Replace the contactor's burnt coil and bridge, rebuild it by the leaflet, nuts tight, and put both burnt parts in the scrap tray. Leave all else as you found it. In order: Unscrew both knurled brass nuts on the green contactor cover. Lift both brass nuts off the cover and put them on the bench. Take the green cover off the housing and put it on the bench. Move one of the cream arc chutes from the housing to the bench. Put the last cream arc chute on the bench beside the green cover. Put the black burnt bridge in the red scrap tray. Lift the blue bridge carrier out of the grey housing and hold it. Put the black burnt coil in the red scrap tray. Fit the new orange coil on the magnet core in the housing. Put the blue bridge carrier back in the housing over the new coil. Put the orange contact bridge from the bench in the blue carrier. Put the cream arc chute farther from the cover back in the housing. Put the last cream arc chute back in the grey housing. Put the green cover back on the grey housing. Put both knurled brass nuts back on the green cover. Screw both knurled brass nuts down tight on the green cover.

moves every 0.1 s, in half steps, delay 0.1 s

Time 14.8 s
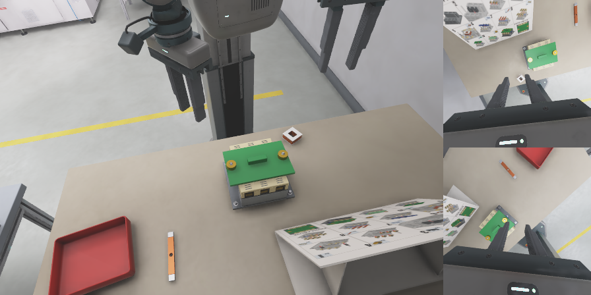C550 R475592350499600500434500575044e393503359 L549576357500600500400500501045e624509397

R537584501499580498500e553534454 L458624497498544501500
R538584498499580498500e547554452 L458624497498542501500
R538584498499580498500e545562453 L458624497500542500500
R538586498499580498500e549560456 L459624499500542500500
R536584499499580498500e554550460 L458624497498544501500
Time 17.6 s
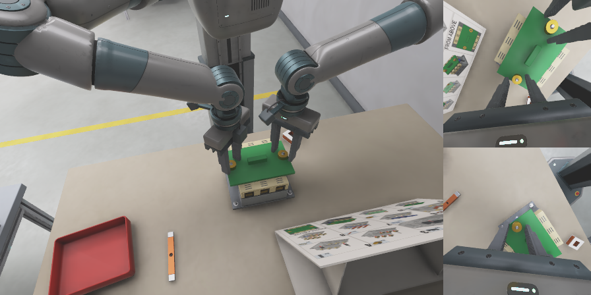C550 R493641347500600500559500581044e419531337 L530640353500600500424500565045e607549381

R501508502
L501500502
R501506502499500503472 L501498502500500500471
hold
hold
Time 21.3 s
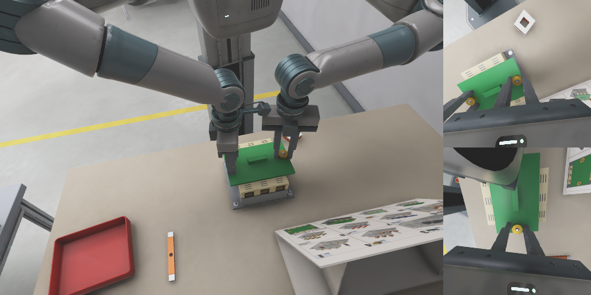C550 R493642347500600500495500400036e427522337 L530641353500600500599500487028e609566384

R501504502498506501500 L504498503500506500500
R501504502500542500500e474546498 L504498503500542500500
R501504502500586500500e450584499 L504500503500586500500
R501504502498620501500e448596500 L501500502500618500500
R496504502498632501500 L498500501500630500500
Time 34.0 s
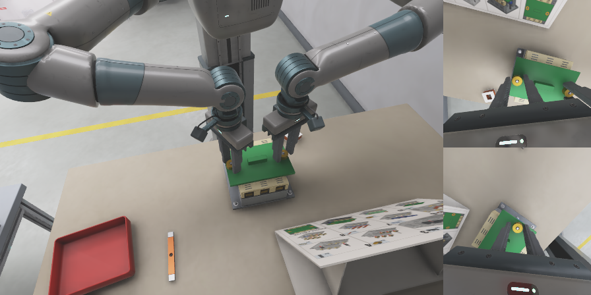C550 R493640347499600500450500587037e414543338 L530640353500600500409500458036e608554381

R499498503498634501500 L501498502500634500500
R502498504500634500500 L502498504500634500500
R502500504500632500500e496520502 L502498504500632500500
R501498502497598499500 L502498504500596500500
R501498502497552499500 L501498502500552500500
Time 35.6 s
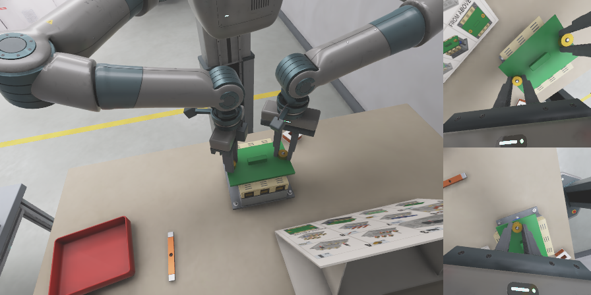C550 R493640347500600500523500597026e413547339 L530641353500600500405500532026e607551381

R501498502501366502500e508478498 L502498504500366500500
R501498502501366502500 L501498502500366500500
R500498500501366502500 L501498502500366500500
R500498500501366502500e510484497 L501498502500366500500
R502498499501366502500 L501498502500366500500
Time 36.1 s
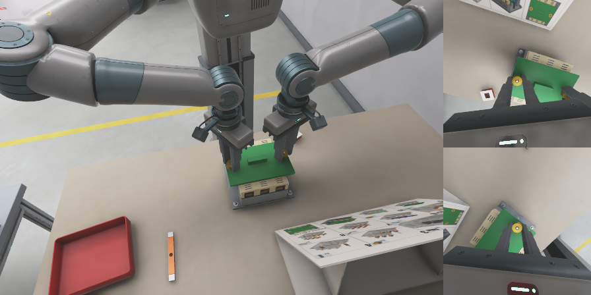C550 R493640347500600500429500570026e414543338 L530640353500600500424500435026e608554382

R502498499501366502500e513476495 L501498502500366500500
R502498499501364502500 L501498502500364500500
R502498499501364502500 L501498502500364500500
R502498499500366500500e512484498 L501498502500366500500
R504498498500366500500 L501498502500366500500e499520503
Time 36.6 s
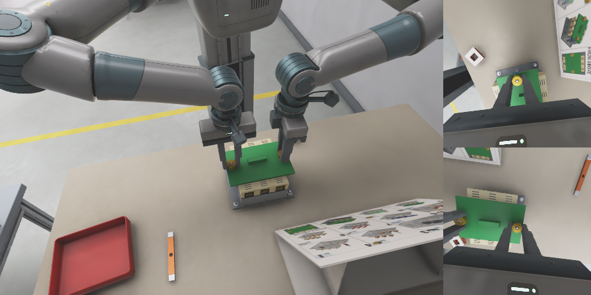C550 R493640347500600500403500475026e416539338 L530640353500600500517500401026e609558382

R504498500500366500500 L501498502500366500500
R504498500500364500500 L501498502500366500500
R504498500500368500500e514484497 L501498502500368500500
R504498500500402500500 L501498502501402502500
R504498500500446500500 L501498502501446502500
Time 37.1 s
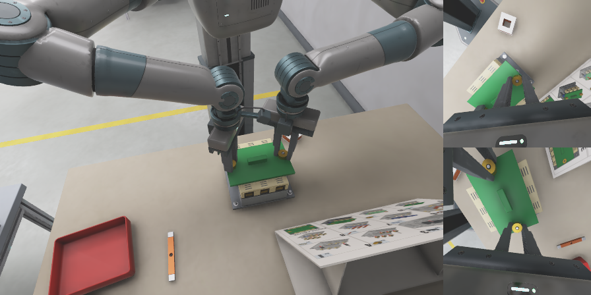C550 R492640347499600500471500404026e418535338 L530640353500600500593500463026e609563383

hold
hold
hold
R501498502
hold
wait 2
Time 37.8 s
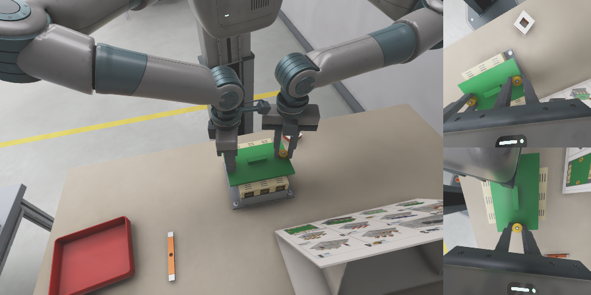C550 R492640347499600500495500400026e418534337 L530640353500600500599500486026e609565384

R501498502500500500510 L503498501500502500510
hold
L501498502
R504498503500530500500e491528500 L500498504500528500500
R504498503498574501500 L500498504500572500500
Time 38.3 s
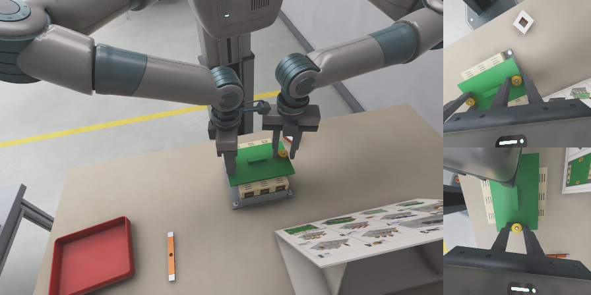C550 R492640347499600500494500400036e418534337 L530640353500600500599500485036e609564383

R502500504498612501500 L500498504500610500500
R502498504497628499500 L501498502501628502500
R502498504499632498500 L501498502501634502500
R502498504499634498500 L501498502501634502500
R501498502500634500500e492522502 L502500504500634500500
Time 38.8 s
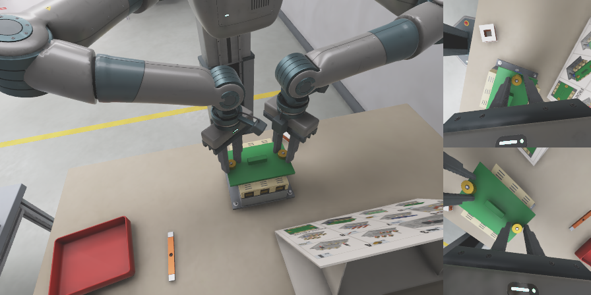C550 R493640347500600500420500440036e415541338 L530640353500600500553500415036e609561383

R501498502500634500500 L501498502498634501500
R502498504500634500500e500512500 L501498502498634501500
R502498504498634501500 L502498504500634500500
R502498504498634501500 L502498504500634500500
R502498504497634499500 L502498504500634500500
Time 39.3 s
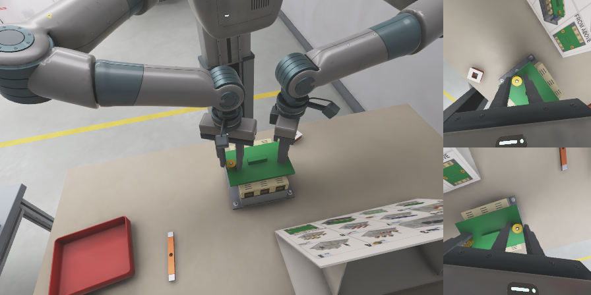C550 R493640347499600500407499537036e414544338 L530640353500600500455500411036e608557382

R501500502497634499500e495522503 L501498502500634500500
R501498502499634498500 L499498503500634500500
R501498502499634498500e495516503 L499498503500634500500
R501498502500634500500 L502498504500634500500
R500498504500634500500 L502498504500634500500
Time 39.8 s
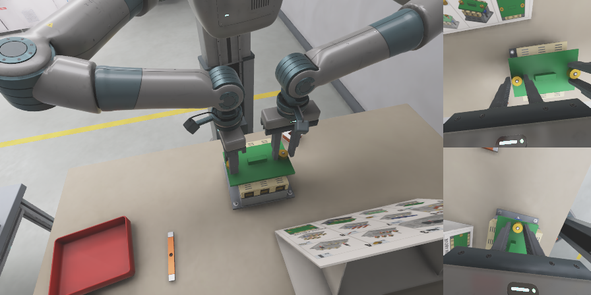C550 R493640347500600500484500599036e412549339 L530641353500600500400500493036e608553381

R502498504498634501500e496518502 L502496504500634500500e493482495
R502498504498606501500 L501498502500606500500
R502498504498562501500 L501498502500562500500
hold
R501498502500506500480 L501498502500506500480
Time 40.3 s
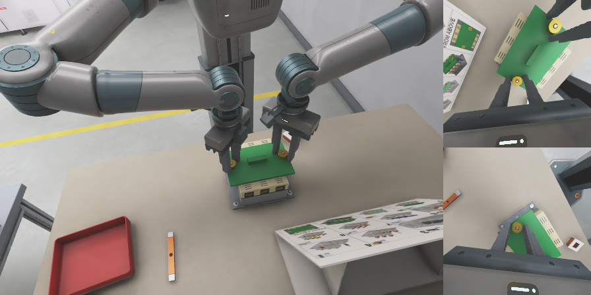C550 R493640347499600500558501581036e411552340 L530640353500600500424500565036e607550381

hold
hold
hold
hold
R501498502500470500500 L501498502500470500500
R501498502500426500500 L501498502500426500500
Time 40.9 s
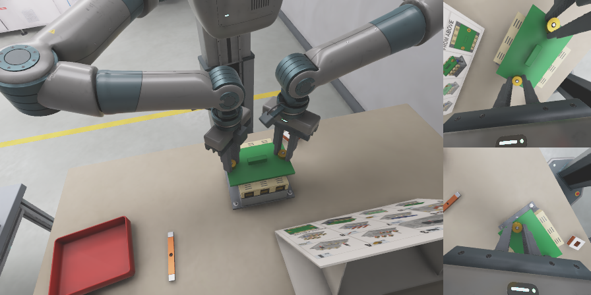C550 R493640347499600500559500581026e411552340 L530640353500600501424499565027e607550381

R501498502500390500500e507482496 L501498502499390498500
R501498502500372500500 L501498502499372498500
R501498502500368500500 L501498502500368500500
R501498502500366500500e507480496 L501498502500366500500
R501498502501366502500 L501498502500366500500
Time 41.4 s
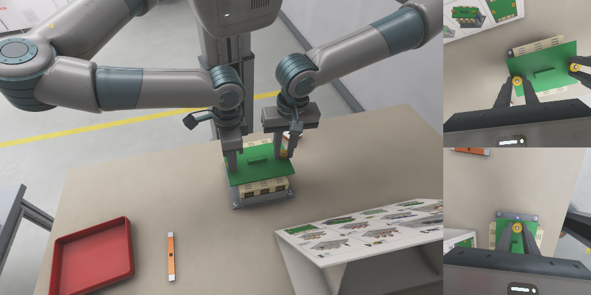C550 R493640347499600499477500597026e412550339 L530640353500600501401500485027e608552381

R501498502501366502500 L501498502500366500500
R500498500503366501500e505484497 L501498502500366500500
R502498499503364501500 L501498502499366498500
R502498499501364502500e512478496 L501498502499366498500e498510501
R502498499500366500500 L501498502500366500500
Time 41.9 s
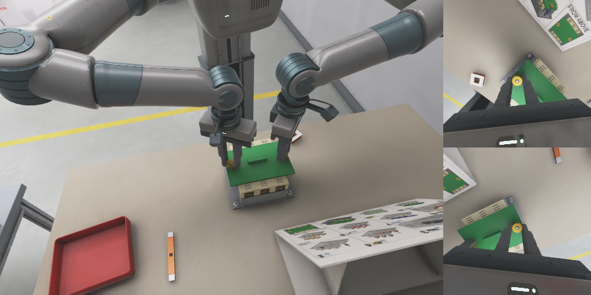C550 R493640347500600500405500530026e413546339 L530640353500600500462500408027e608557382

R502498499500366500500 L501498502500364500500
R502498499500366500500e514482497 L501498502500364500500
R502498499500366500500 L501498502500366500500
R504498500498366501500 L501498502500366500500
R504498500498366501500e513480495 L501498502500366500500
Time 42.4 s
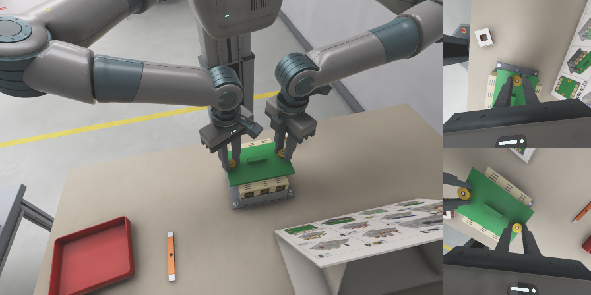C550 R492640347500600500425500434026e414541338 L530640353500600500560500420027e609560383

R504498500500366500500 L501498502500366500500
R504498500500394500500 L501498502498394501500
R504498500500438500500 L501498502498438501500
hold
hold
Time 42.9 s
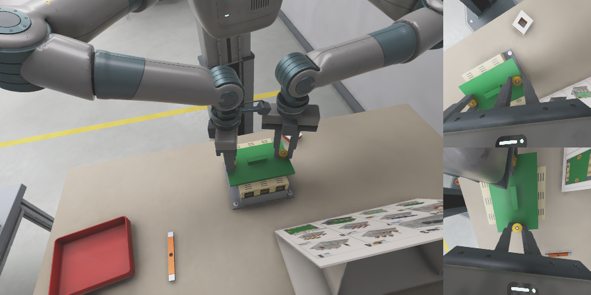C550 R492640347499600500493500400026e416538338 L530640353500600500599500485027e609565384

hold
R501498502500500500500
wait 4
R501498502500500500500
hold
hold
hold
R501498502500500500510 L503498501500500500510
hold
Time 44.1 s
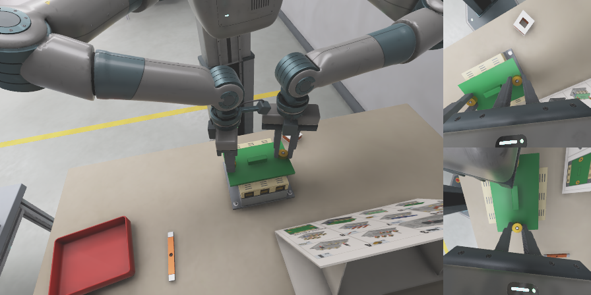C550 R492640347499600500495500400026e416538338 L530640353500600500599500486027e609565384

L501498502
hold
R502498504500514500500e496514500 L500498504500514500500
R504498503498556501500e489536501 L500498504500554500500
R504498503498598501500 L501498502500596500500
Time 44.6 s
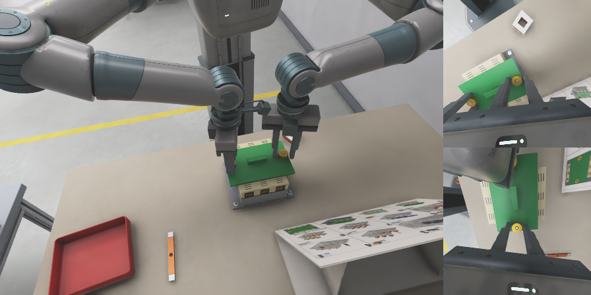C550 R492640347499600500489500401036e416538338 L530640353500600500598500480037e609564383

R504500503497624499500 L501498502500622500500
R504498503497632499500 L501498502498632501500
R502498504499632498500e495520503 L502498504501634502500
R502498504500634500500 L502498504501634502500
R501498502500634500500 L501498502500634500500
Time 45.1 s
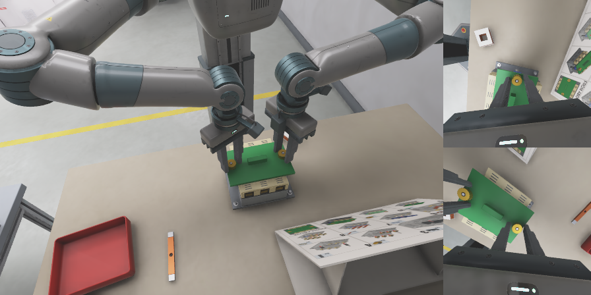C550 R493640347500600500413499450036e413546339 L530640353500600500542500409037e609560383

R501498502500634500500 L501496502500634500500
R499500503499634498500e493516504 L499498503500634500500
R499498503497634499500 L500498504500634500500
R502498504498634501500 L502498504500634500500
R503498505500634500500 L502498504500634500500
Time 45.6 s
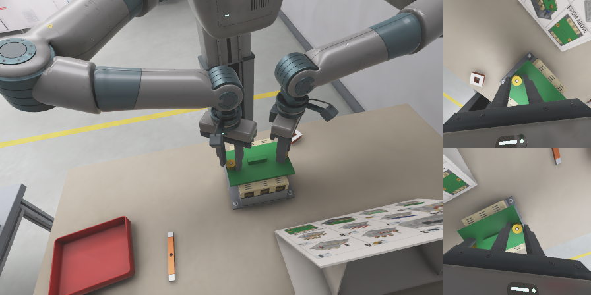C550 R493640347500600500413500549036e412549339 L530640353500600500444500417037e608556382

R502498504500634500500e495520503 L501498502500634500500
R501498502499634498500 L501498502500634500500
R501498502497634499500e499518503 L501498502500634500500
R501498502498634501500 L501498502500634500500
R502498504498634501500e503516501 L502498504500634500500
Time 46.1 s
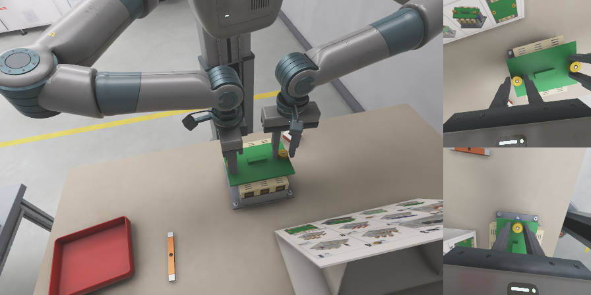C550 R493640347500600500497500600036e411554340 L530640353500600500400500505037e608553381

R502498504500620500500 L502498504500622500500
R502498504500580500500 L502498504500580500500
L501498502500538500500
R501498502
R501498502498502501480 L501498502500502500480
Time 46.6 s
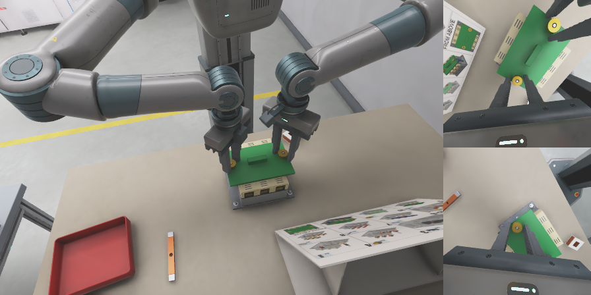C550 R493640347499600500559500581036e410557341 L530640353500600500425500566037e607551381

hold
hold
hold
R501498502500486500500 L502498504500486500500
R501498502500444500500 L502498504500444500500e500500500
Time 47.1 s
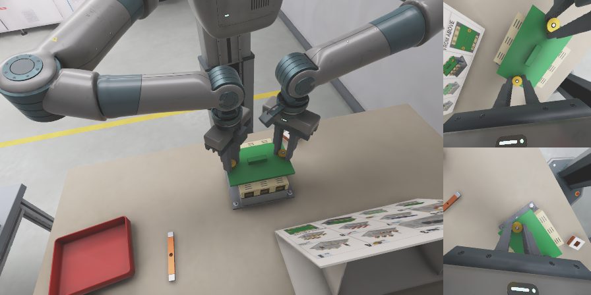C550 R493640347499600500559500581027e410557341 L530640353500600500425500566027e607551381

R501498502500404500500 L502498504500402500500
R501498502500376500500e504480495 L502498504500378500500
R501498502500368500500 L502498504500370500500
R501498502500366500500 L502498504500366500500
R501498502500366500500e507482496 L502498504500366500500
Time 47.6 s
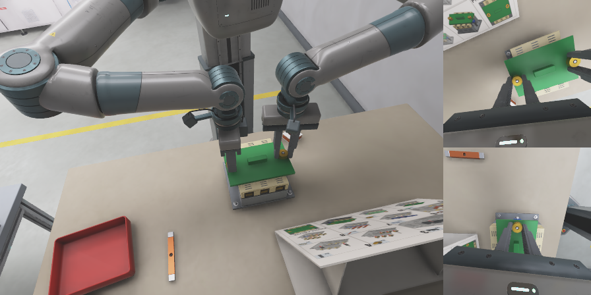C550 R493640347500600500485500599027e411554340 L530640353500600500400500494027e608552381

R500498500500366500500 L501498502500366500500
R500498500501366502500 L501498502500366500500
R500498500501366502500e509482495 L501498502500364500500
R500498500501364502500 L501498502500364500500
R502498499501364502500e512474493 L501498502500366500500
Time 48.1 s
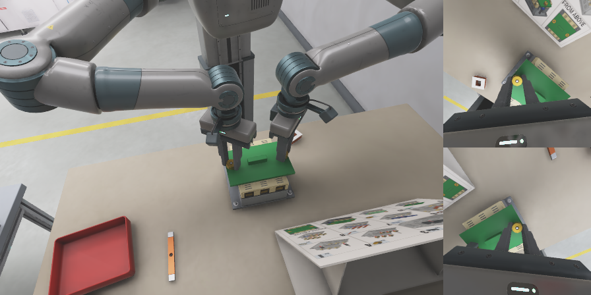C550 R493640347500600500408500538027e411550340 L530640353500600500455500411027e608556382

R502498499500366500500 L501498502500366500500
R502498499500366500500 L501498502500366500500e498514501
R502498499498366501500 L501498502500366500500
R502498499498366501500 L501498502500366500500
R504498500500366500500e511482494 L500498500500366500500
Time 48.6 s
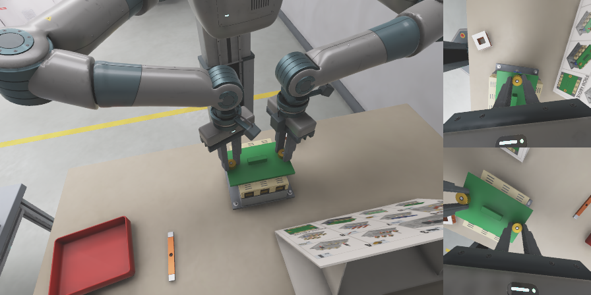C550 R492640347500600500420500440026e413546339 L530640353500600500553500415027e609559383

R504498500500364500500 L500498500500366500500
R504498500500378500500 L500498500500378500500
R504498500500420500500 L500498500498420501500
R504498500500462500500 L500498500498462501500
hold
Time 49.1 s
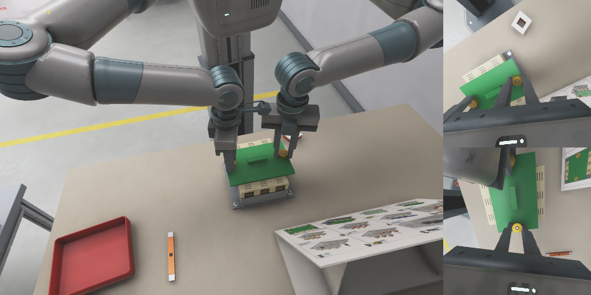C550 R492640347499600500492500400026e414543338 L530640353500600500599500483027e609564383

hold
hold
R501498502500500500500
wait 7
R501498502500500500510 L500498500498502501510
hold
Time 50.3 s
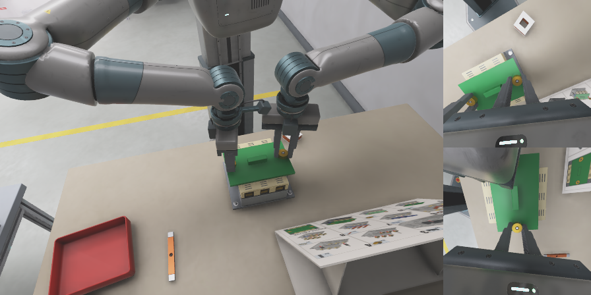C550 R492640347499600500495500400026e414543338 L530640353500600500599500486027e609564383

hold
hold
hold
hold
R502498504500502500500 L501500502500504500500
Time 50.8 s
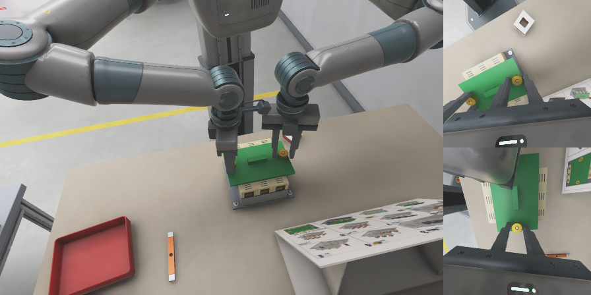C550 R492640347499600500495500400036e414543338 L530640353500600500599500486037e609564383

R502498504497538499500e495520503 L502500504500538500500e500500500
R504498503497582499500 L502498504500582500500
R504498503497616499500e491542505 L502498504500616500500
R504498503500630500500 L502498504500628500500
R501500502500634500500 L502498504500632500500
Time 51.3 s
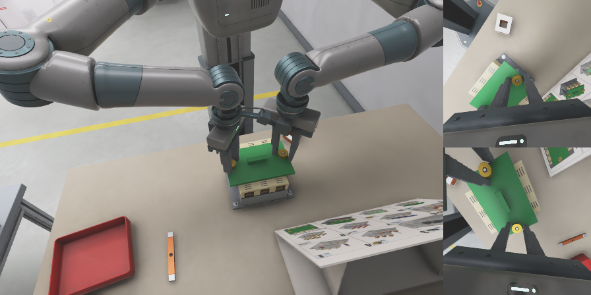C550 R493640347500600499448499415036e413546339 L530640353500600500580500440037e609563383

R501498502500634500500 L501498502501634502500
R502498504497634499500 L501498502501634502500
R502498504497634499500e495518503 L501498502500634500500
R502498504499634498500 L502498504500634500500
R501498502500634500500 L502498504500634500500
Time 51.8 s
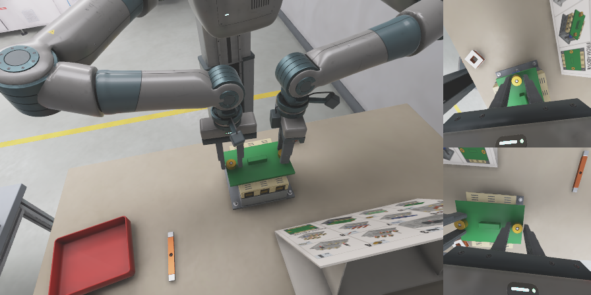C550 R493640347500600499400500501036e411553340 L530640353500600500490500400037e609558382

R499500503500634500500e499518503 L502498504500634500500
R501498502500634500500 L501498502500634500500
R502498504498634501500 L501498502500634500500e498478496
R502498504498634501500 L499498503500634500500
R502498504497634499500 L499498503500634500500
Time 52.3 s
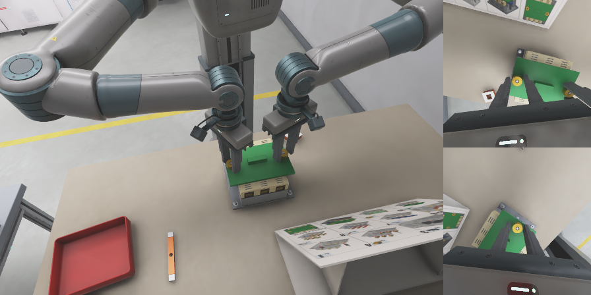C550 R493640347499600500450500586036e410557341 L530640353500600500410500457037e608554382

R501498502499634498500e496516505 L502498504500634500500
R501498502499634498500 L502496504500634500500
R501498502500632500500 L502498504500632500500
R502498504498598501500 L502498504500598500500
R501498502498554501500 L501498502500554500500
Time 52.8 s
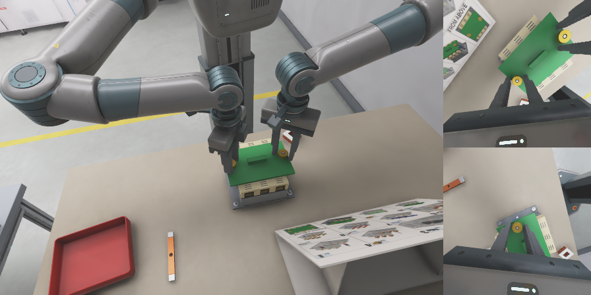C550 R493640347500600500547500588036e409561342 L530640353500600500416500554037e607550381

hold
R501498502500504500480 L501498502500504500479
hold
hold
hold
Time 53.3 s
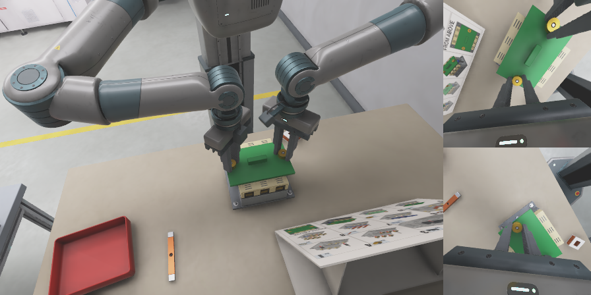C550 R493640347499600500559500580027e409562342 L530640353500600500425500566027e607550381

R501498502500496500500 L502498504500496500500
R501498502500462500500 L502498504500462500500
R501498502500418500500e504484495 L502498504500418500500
R501498502500384500500 L502498504500384500500
R501498502500370500500 L502498504500370500500
R501498502500366500500 L501498502500366500500e504512503
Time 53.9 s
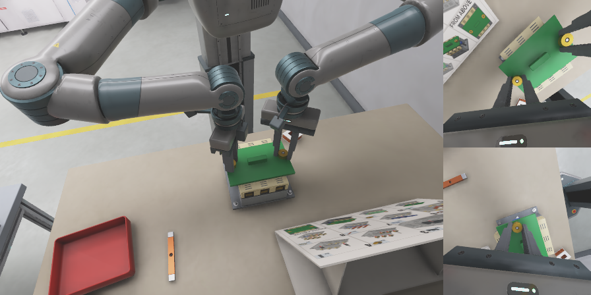C550 R493640347499600500524500597027e410560341 L530640353500600500405500532027e608551381

R501498502500364500500 L501498502500366500500
R500498500501364502500e508478494 L501498502500366500500
R500498500501364502500 L501498502500366500500
R500498500501364502500 L501498502500366500500
R500498500501364502500e506478494 L501498502500366500500
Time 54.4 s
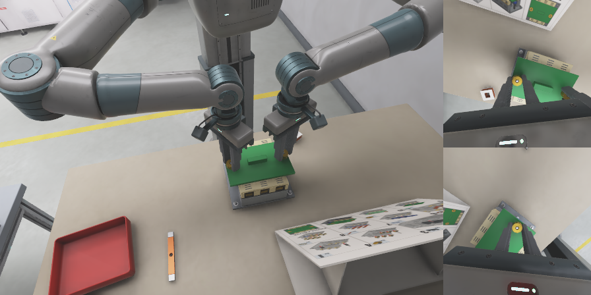C550 R493640347500600500429500571027e410556341 L530640353500600500424500435027e608554382

R502498499501364502500 L501498502500366500500
R502498499501364502500 L501498502500366500500
R502498499501364502500 L501498502500366500500
R502498499500364500500e512478493 L501498502500366500500e499516503
R502498499498364501500 L501498502500366500500
